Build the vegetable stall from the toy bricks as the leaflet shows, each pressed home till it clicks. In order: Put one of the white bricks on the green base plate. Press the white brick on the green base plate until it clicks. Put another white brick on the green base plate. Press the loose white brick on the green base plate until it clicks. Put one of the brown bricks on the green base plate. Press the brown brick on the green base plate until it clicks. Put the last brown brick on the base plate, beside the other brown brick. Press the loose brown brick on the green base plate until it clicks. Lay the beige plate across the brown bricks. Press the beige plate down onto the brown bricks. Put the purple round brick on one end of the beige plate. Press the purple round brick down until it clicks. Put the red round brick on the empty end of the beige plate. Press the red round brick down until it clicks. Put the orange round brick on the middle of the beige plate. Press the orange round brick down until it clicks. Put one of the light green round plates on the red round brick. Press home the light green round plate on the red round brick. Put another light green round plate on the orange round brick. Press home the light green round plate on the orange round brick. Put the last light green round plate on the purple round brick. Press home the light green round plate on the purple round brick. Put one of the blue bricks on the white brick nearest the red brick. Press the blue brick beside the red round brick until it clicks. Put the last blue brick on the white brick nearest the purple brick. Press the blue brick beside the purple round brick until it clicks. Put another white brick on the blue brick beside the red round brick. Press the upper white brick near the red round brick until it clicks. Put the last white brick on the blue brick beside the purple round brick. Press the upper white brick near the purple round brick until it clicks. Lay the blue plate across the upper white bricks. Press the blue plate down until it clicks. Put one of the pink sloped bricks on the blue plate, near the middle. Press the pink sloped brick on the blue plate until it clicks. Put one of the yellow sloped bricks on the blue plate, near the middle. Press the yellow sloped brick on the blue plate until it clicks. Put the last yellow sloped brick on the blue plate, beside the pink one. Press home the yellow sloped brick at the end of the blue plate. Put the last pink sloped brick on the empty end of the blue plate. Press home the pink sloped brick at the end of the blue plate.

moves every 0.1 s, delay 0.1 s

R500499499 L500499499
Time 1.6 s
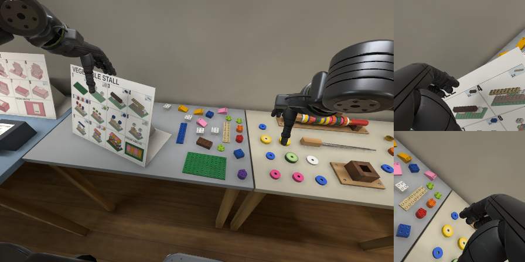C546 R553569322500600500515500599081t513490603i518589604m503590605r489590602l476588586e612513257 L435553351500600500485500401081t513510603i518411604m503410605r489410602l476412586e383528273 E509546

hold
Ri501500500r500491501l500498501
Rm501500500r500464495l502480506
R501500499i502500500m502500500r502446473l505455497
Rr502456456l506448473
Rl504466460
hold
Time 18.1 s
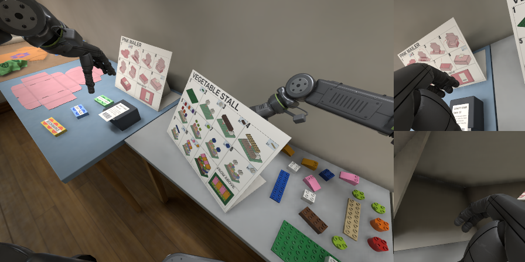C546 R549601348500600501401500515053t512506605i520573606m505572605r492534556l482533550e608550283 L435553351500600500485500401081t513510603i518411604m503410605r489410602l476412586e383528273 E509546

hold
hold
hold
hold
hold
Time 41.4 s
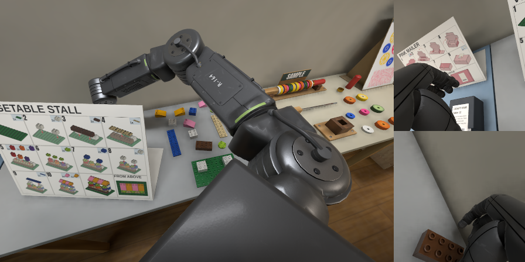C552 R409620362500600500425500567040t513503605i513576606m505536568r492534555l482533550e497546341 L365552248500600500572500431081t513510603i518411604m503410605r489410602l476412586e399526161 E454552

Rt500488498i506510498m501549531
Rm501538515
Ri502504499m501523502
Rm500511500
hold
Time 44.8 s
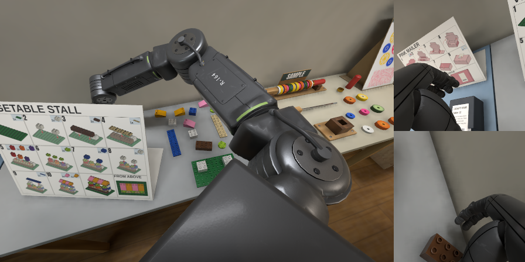C552 R408618358501600500414500551059t513503605i520574606m505575606r492534556l482533550e498546342 L365552248500600500572500431081t513510603i518411604m503410605r489410602l476412586e399526161 E454552

Rt500500499i500501500m501500500r499500500l500499500
Rt500506500i500497500m500496500r500500499l500500499
Rt500498500i501500500m500500501r500500501l500500501
hold
R501500500t500502500i500498500m500497500
R501506500t500504500i500496500m500495500
R501513500l500500499e496508498
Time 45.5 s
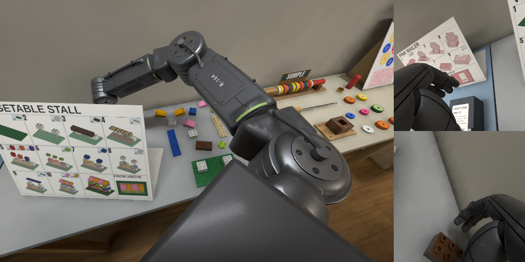C552 R408620358500600500414500551052t513507605i520572606m505571606r492534556l482533551e498547342 L365552248500600500572500431081t513510603i518411604m503410605r489410602l476412586e399526161 E454552

R501518501t500504500i500496500m500495500e493510497
R501519501t500504500i500495500m500495500e494511497
R501515500t500504500i500495500m500494500e497510498
Rt500504500i500495500m500494500e497506498
R501504499t500504500i500494500m500494500
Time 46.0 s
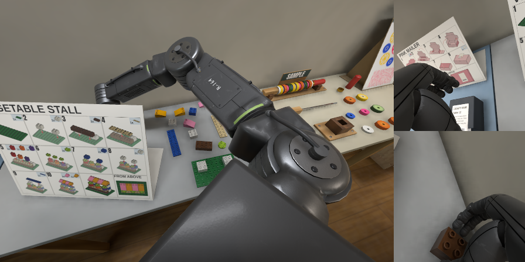C552 R408626358501600500414500551039t513513605i520565606m505563606r492534556l482533550e497551341 L365552248500600500572500431081t513510603i518411604m503410605r489410602l476412586e399526161 E454552

Rt500504500i500494500m500494500
Rt500504500i500494500m500494500
Rt500502500i500494500m500499500
Rt499500500i500494500
Rt500502500i500498500m500497499
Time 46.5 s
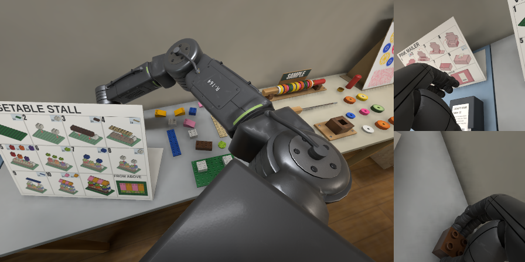C552 R408626358500600500414500551029t513516605i520557606m505558606r492534556l482533550e496551341 L365551248500600500572500431081t513510603i518411604m503410605r489410602l476412586e399526161 E454552

Rt501512498i499496499m500493498r500500498
Rt502521495i498493497m500490496l500500498
R502498500t502526492i498490496m500488495r500500497l501500498
R502487500t502524493i499489496
R502474500t502524493i499488497m499487496r500500498l501501498
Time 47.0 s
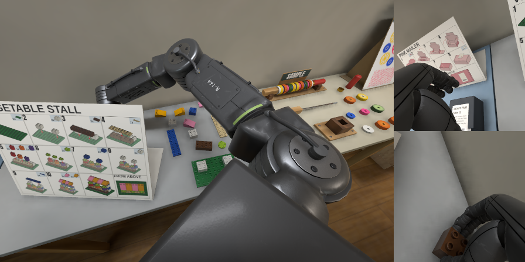C552 R408626358500600500414500551026t513517605i519556605m505556605r492534554l482533548e496551341 L365551248500600500572500431081t513510603i518411604m503410605r489410602l476412586e399526161 E454552

R501457500m499487495r500500498
R501444500r500500498l500500498e510471502
R502433500e509466501
R501426499r500500498l500500498e511464499
R502422499500499500500e510463497
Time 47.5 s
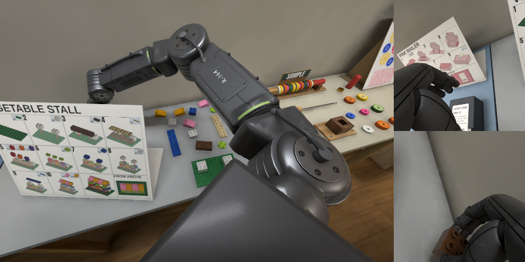C552 R408611359500600500414500551026t513517605i520556606m505556606r492534551l482533546e500542342 L365552248500600500572500431081t513510603i518411604m503410605r489410602l476412586e399526160 E454552

R502421499
R502420499r500501498l500501498
R501420499
R501420499e500471489
R501421499e497471487
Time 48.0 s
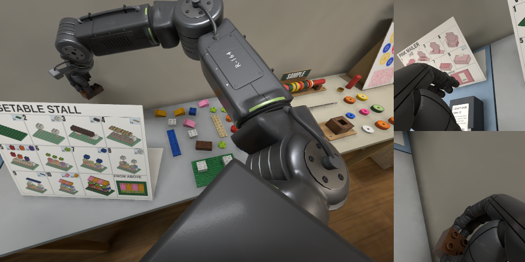C552 R408580359500600500414500550026t513517605i520556606m505556606r492534548l482535543e503529341 L365552248500600500572500431081t513510603i518411604m503410605r489410602l476412586e399526161 E454552

R502426499r499501499e495474486
R502434499e494478486
R502453499
R502470499
R502485500
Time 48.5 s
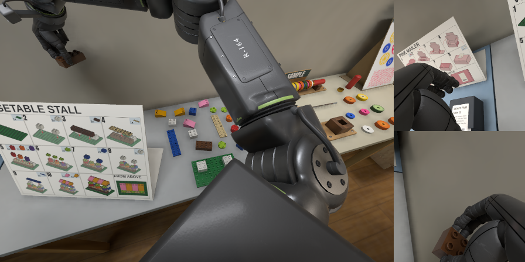C552 R408552358500600500413500550026t513517605i520556606m505556606r491535547l482535543e502518335 L365552248500600500572500431081t513510603i518411604m503410605r489410602l476412586e399526161 E454552

hold
hold
hold
hold
B496502500
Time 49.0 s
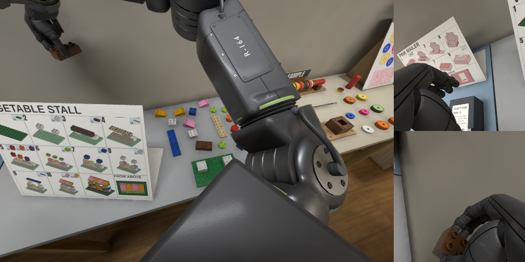C552 R408549358500600500413500550026t513517605i520556606m505556606r491535547l482535543e502518335 L365552248500600500572500431081t513510603i518411604m503410605r489410602l476412586e399526161 E454552

B485509500
B472517501
B463523501
B461524501
B467520501
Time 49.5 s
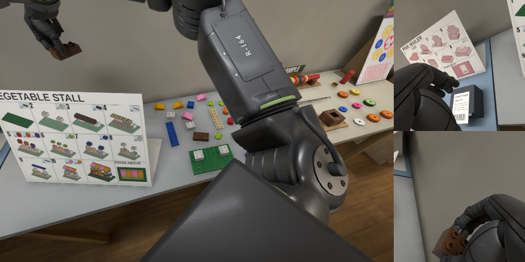C551 R408549358500600501413500550026t513517605i520556606m505556606r491535547l482535543e502517336 L366551248500600500572500431081t513510603i518411604m503410605r489410602l476412586e399526161 E454552

B481511501
B494501496
B498490485
B495479470
B490469456
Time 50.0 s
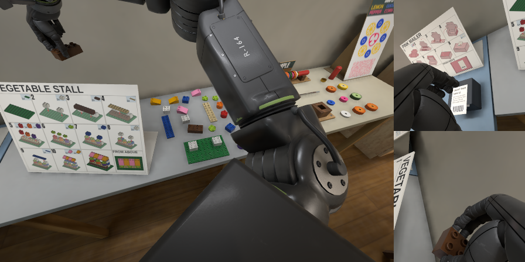C552 R408550359501600500414501550026t513517605i520556606m505556606r491535547l482535543e504518335 L366553249501600500572499431081t513510603i518411604m503410605r489410602l476412586e401525161 E454552

B486462444
B484456435
B483453429
B482452427
B482454429
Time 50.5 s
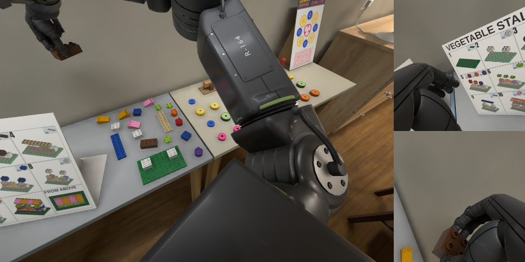C552 R408550358500600500414500550026t513517605i520556606m505556606r491535547l482535543e502518334 L366552248500600500572499431081t513510603i518411604m503410605r489410602l476412586e400526160 E454552

B484458436
B487464445
B490472457
B494481472
R497500497 B498491488
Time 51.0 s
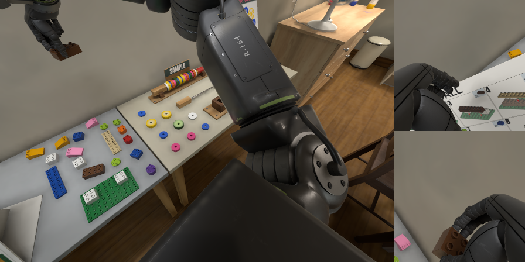C552 R407549358500600500413500550026t513517605i520556606m505556606r491535547l482535543e500518334 L365551248500600500572500431081t513510603i518411604m503410605r489410602l476412586e398526160 E454552

B504498498
B509501501
B510501501
hold
Rt501524493r500501499
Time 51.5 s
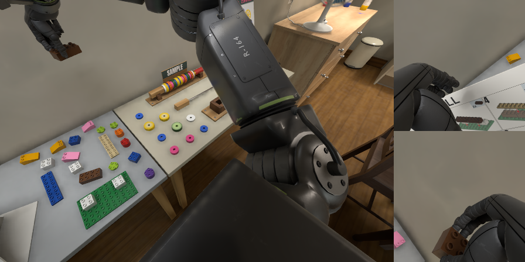C552 R408550358501600500414501550026t513517605i520556606m505556606r491535547l482535543e503518334 L365552248501600500572499431081t513510603i518411604m503410605r489410602l476412586e400526160 E454552

hold
hold
hold
hold
hold
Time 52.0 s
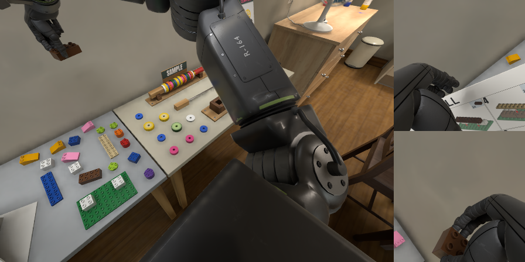C552 R408550358500600500414500550026t513517605i520556606m505556606r491536547l482535543e502518335 L365552248500600500572500431081t513510603i518411604m503410605r489410602l476412586e399526161 E454552

hold
hold
hold
hold
R505507491500501500500
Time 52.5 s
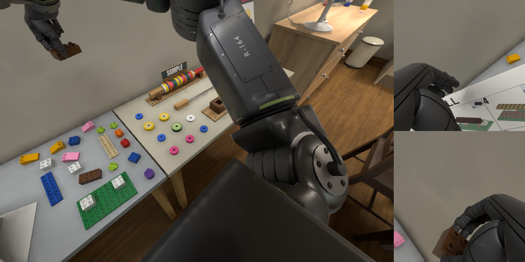C552 R408549358500600500413500550026t513517605i520556606m505556606r491536547l482535543e502518335 L365552248500600500572500431081t513510603i518411604m503410605r489410602l476412586e399526161 E454552

R509515481500503500500
R514525469500505500500
R518533460500506500500
R521540452500507500500e517494504
R523545447499508500500e512493501
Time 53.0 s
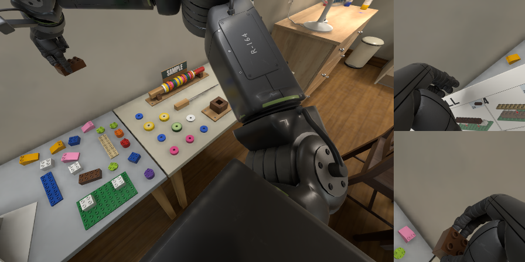C552 R411558349500600501416500555026t513517605i520556606m505556606r491536547l482535543e506517336 L365552248500600500572500431081t513510603i518411604m503410605r489410602l476412586e399526161 E454552

R523546444499508500500e506493498
R524548442499508500500e499495497
R524548442499508500500e492497495
R524548442499509500500
R524548442499509500500
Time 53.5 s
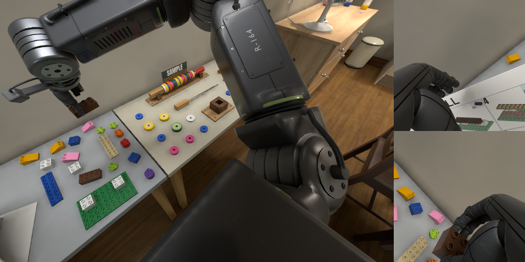C552 R421578325500600501424500564026t513517605i520556606m505556606r491536547l482535543e508514336 L365552248500600500572500431081t513510603i518411604m503410605r489410602l476412586e399526161 E454552

R524548442499509500500
R524548442499508500500e467507486
R524548443500508500500
R524549444500508500500
R523549445500508500500e452515473
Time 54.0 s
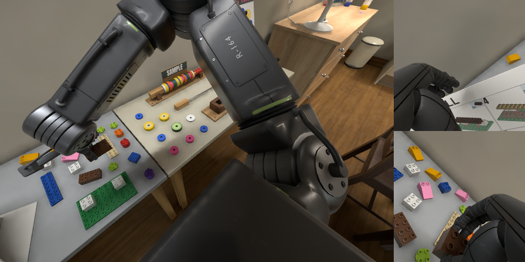C552 R430597302500600501431499573026t513517605i520556606m505556606r491536547l482535543e495517330 L365552248500600500572500431081t513510603i518411604m503410605r489410602l476412586e399526161 E454552

R521549451499508500500e452514468
R518546459499506500500e457516469
R513540472499504500500
R508533484
R505521493500501500500
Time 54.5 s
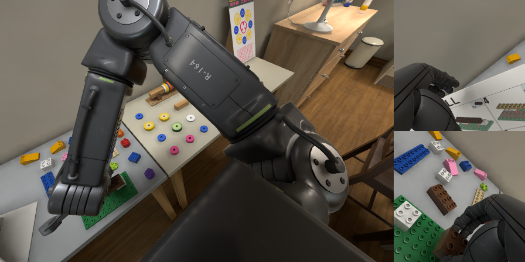C552 R436615287500600500437500578026t513517605i520556606m505556606r491536547l482535543e479524321 L365552249500600500572500431081t513510603i518411604m503410605r489410602l476412586e399526161 E454552

R503511497
hold
R501501499
hold
hold
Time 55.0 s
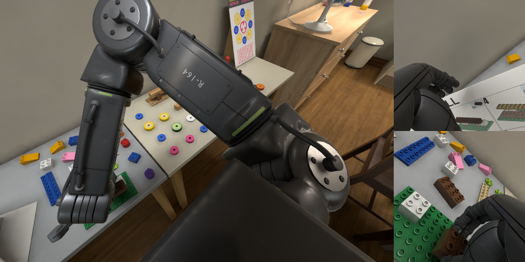C552 R436618286500600500438500578026t513517605i520556606m505556606r491536547l482535543e478526320 L365552249500600500572500431081t513510603i518411604m503410605r489410602l476412586e399526161 E454552

R501505499
R501510498500499499500
R501514498
R500515500e496515503
R500512501500499500500e498515505
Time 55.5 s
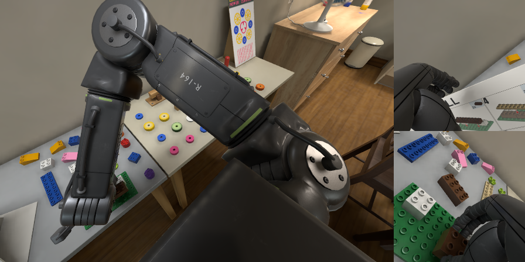C552 R436622286501600500437500578026t513517605i520556606m505556606r491536547l482535543e476529319 L365552249500600500572500431081t513510603i518411604m503410605r489410602l476412586e399526161 E454552

R501509501e498511503
R501506501
R501504500
R501504500
R501504500
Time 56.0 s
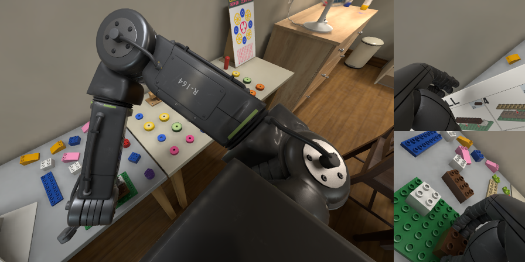C552 R436625286501600500436500577026t513517605i520556605m505556606r491536547l482535543e475533320 L365552249500600500572500431081t513510603i518411604m503410605r489410602l476412586e399526161 E454552

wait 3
R501502500t501512498i499494499m500494498
R501501500t500501500i500501500m500500501
Rt500499500m500501500
R501499500t500499500i500502500m500502500
R502492500t500499500i500502500
